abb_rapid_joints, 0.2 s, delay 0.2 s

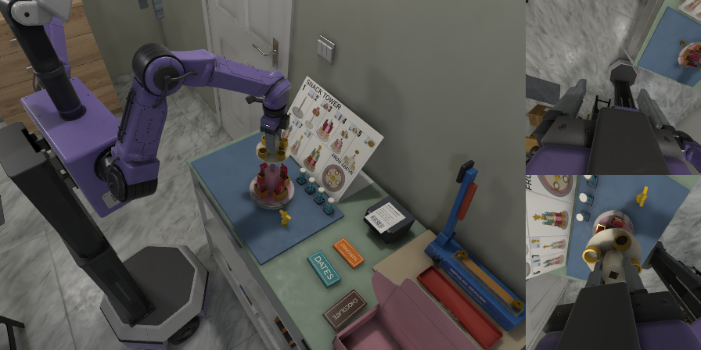R joints 156 -1 -10 99 24 -68 74, 506 -303 275, 0 0 -100, -92 -38 0, 37. L joints 157 34 55 78 16 -144 93, 443 226 543, 0 0 -100, 0 -100 0, 94. Torso joints 789. Base. Camera -56 -882 1056, 43 48 -76, 74 -67 0
T_ROB_R: MoveAbsJ [156.3,-1.2,-9.8,99.3,24.4,-67.6,74.5], vmax, fine, tool0;
T_ROB_R: g_MoveTo 36.7;
T_ROB_L: MoveAbsJ [156.9,34.3,55.4,78.0,15.7,-144.1,93.0], vmax, fine, tool0;
T_ROB_L: g_MoveTo 94.0;
Set_torso [789.2];
Set_base [0.0,0.0,0.0];

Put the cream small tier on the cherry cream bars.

T_ROB_R: MoveAbsJ [154.6,-1.2,-9.7,100.4,23.7,-64.2,73.1], vmax, fine, tool0;
T_ROB_R: g_MoveTo 26.7;
